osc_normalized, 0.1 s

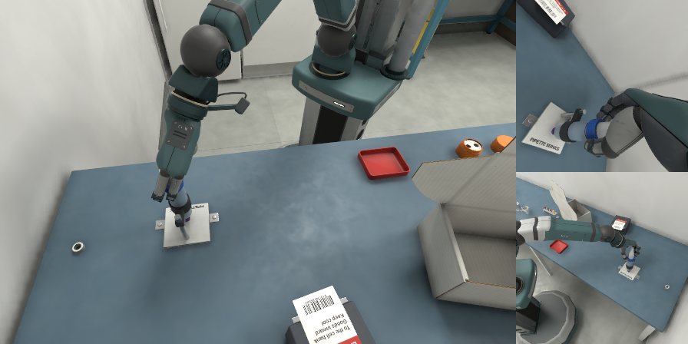R 737 66 158, 19 -32 -93, 84 54 -2, 41, tips 17 18 124, 22 73 125, 4 75 125. Base. Camera 865 391 576, -47 -41 -78, -67 75 0

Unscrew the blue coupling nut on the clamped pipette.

[0.005, -0.004, 0.004, 0.192, 0.055, -0.275, 0.10, 0.000, 0.000, 0.000, 0.000, 0.000, 0.000, 0.000, 0.000, 0.000, 0.000, 0.000, 0.000]
